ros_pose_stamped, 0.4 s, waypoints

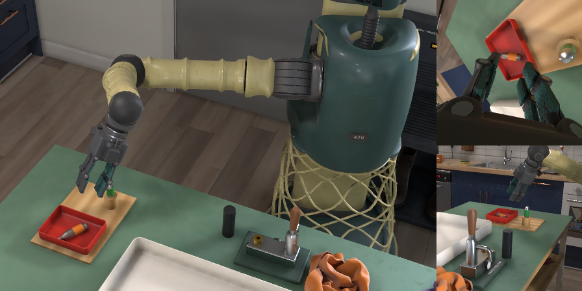R 626 -767 1002, 39 -38 -84, -27 83 -49, 41. Camera 1939 -402 2323, -75 -2 -66, -6 100 4
pose: {position: {x: 0.6255, y: -0.7675, z: 1.0021}, orientation: {x: -0.181, y: 0.943, z: -0.230, w: 0.161}}
gripper: {position: 0.0409}

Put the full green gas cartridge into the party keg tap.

pose: {position: {x: 0.5936, y: -0.7432, z: 1.0210}, orientation: {x: -0.537, y: 0.786, z: -0.299, w: 0.057}}
gripper: {position: 0.0449}
